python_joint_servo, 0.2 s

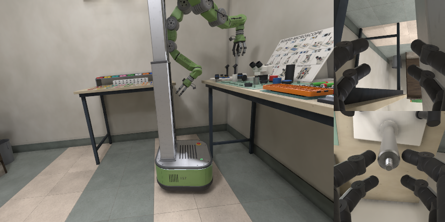R joints -44 49 8 42 137 123 74, 506 221 1019, 0 0 -100, -31 95 0, 30, tips 18 -23 146, 18 23 147, -18 23 147, -18 -23 147. L joints -9 -42 20 74 144 115 -126, -11 205 731, -67 8 -74, -11 -99 0, 50, tips 18 33 147, 18 -33 147, -18 -33 147, -18 33 147. Torso joints 842. Base. Camera 47 -1208 943, -13 96 -26, 99 11 -8
right.servo_j([-0.775, 0.863, 0.132, 0.737, 2.399, 2.150, 1.283])
right.gripper.move(0.030)
right.move_thumb(0.018, -0.023, 0.146)
right.move_index(0.018, 0.023, 0.147)
right.move_middle(-0.018, 0.023, 0.147)
right.move_ring(-0.018, -0.023, 0.147)
left.servo_j([-0.162, -0.732, 0.353, 1.284, 2.505, 2.013, -2.195])
left.gripper.move(0.050)
left.move_thumb(0.018, 0.033, 0.147)
left.move_index(0.018, -0.033, 0.147)
left.move_middle(-0.018, -0.033, 0.147)
left.move_ring(-0.018, 0.033, 0.147)
torso.move(0.842)
base.move(0.000, 0.000, 0.000)

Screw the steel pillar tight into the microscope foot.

right.servo_j([-0.790, 0.872, 0.160, 0.678, 2.416, 2.119, 0.801])
right.move_thumb(0.018, -0.024, 0.147)
